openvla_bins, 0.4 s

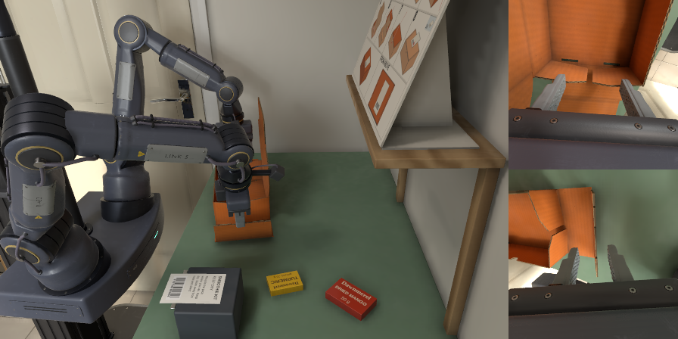R -34 103 873, 3 65 76, 12 75 -65, 39. L -55 -33 1196, 7 89 46, -100 9 -2, 75. Base. Camera 603, -7 -88 -46

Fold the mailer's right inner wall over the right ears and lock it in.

128 129 128 130 129 130 82 128 128 128 128 128 128 177 128 128 128
